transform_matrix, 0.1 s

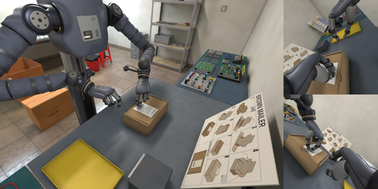R 400 -141 133, 44 16 -88, 83 30 47, 17, tips 15 31 125, 24 63 125, 6 62 125, -10 40 66, -21 39 59. L 453 -14 89, 10 -15 -98, -50 85 -18, 2, tips 15 -39 125, 23 -56 126, 6 -56 125, -10 -40 66, -21 -40 59. Base. Camera 762 -497 557, -43 70 -58, 83 55 5
right matrix: -0.343 0.829 0.442 0.400 0.939 0.302 0.164 -0.141 0.002 0.471 -0.882 0.133; gripper: 0.017; thumb: 0.015 0.031 0.125; index: 0.024 0.063 0.125; middle: 0.006 0.062 0.125; ring: -0.010 0.040 0.066; little: -0.021 0.039 0.059
left matrix: -0.862 -0.497 0.095 0.453 -0.506 0.849 -0.151 -0.014 -0.005 -0.179 -0.984 0.089; gripper: 0.002; thumb: 0.015 -0.039 0.125; index: 0.023 -0.056 0.126; middle: 0.006 -0.056 0.125; ring: -0.010 -0.040 0.066; little: -0.021 -0.040 0.059
base: 0.000 0.000 0.000

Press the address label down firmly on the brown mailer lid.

right matrix: -0.343 0.829 0.441 0.401 0.939 0.302 0.164 -0.142 0.003 0.471 -0.882 0.133; index: 0.024 0.062 0.125; middle: 0.006 0.062 0.126; ring: -0.010 0.040 0.065
left matrix: -0.863 -0.498 0.090 0.452 -0.506 0.850 -0.149 -0.014 -0.002 -0.175 -0.985 0.087; gripper: 0.006; thumb: 0.016 -0.035 0.126; middle: 0.007 -0.055 0.125
